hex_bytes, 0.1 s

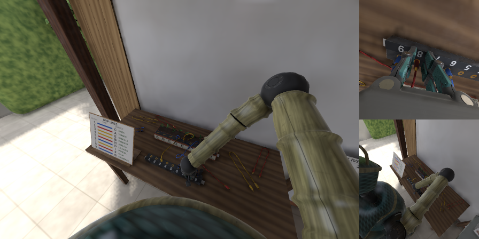R 66 800 350, 9 97 21, -92 -1 40, 24. Base. Head 23 42. Camera 862, 0 66 75, 100 0 0

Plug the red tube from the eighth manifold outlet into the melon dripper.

8067FC7E0800800800C99800800800800800
